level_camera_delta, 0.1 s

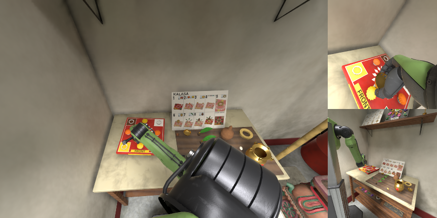R -172 693 436, 0 100 0, -45 0 89, 42, tips 15 16 124, 24 73 125, 6 75 126, -10 42 56. Base. Head -50 45. Camera 1592, 0 71 71, 100 0 0

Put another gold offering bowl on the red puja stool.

R443527497499484500485t500512498i500496499m500492498r500500500 B500500500
